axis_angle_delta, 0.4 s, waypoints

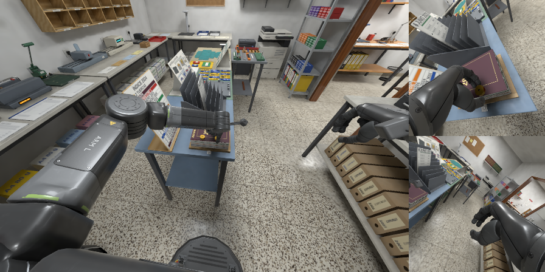R 388 -324 341, 34 -1 -94, 94 -2 34, 14, tips 15 32 124, 23 61 125, 6 62 126, -10 40 66, -22 39 59. L 579 17 79, 0 0 -100, -97 -26 0, 33, tips 15 -23 124, 24 -71 125, 6 -71 125, -10 -40 66, -21 -39 60. Base. Head 8 45. Camera 73 10 601, 70 10 -71, 14 -99 0

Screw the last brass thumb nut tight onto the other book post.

right position: 0.0 0.0 0.0; gripper: 1.5; thumb: 0.0 0.0 0.0; index: 0.0 0.0 0.0; middle: 0.0 0.0 -0.1; ring: 0.0 0.0 0.0; little: 0.0 0.0 0.0
left position: 0.0 -0.3 0.0; rotation: 0.07 0.04 1.00 0.9; gripper: 3.2; thumb: 0.0 0.0 0.0; index: 0.0 0.0 0.0; middle: 0.0 0.0 0.0; ring: 0.0 0.0 0.0; little: 0.0 0.0 -0.1
base: 0.0 0.0 0.0
